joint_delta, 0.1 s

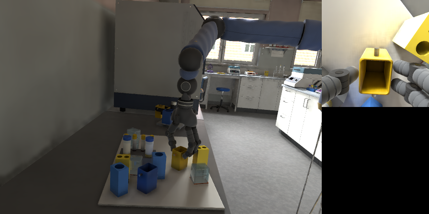R joints 94 22 -113 94 -68 2 28, 779 -57 86, 1 0 -100, -69 72 -1, 50, tips 0 -37 176, 15 36 178, -15 35 178. Torso joints 824. Base. Camera 922 786 463, -6 -97 -24, -100 4 7

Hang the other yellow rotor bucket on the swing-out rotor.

R500501500501501498501485t500506500i500493500m500494500 B500500500
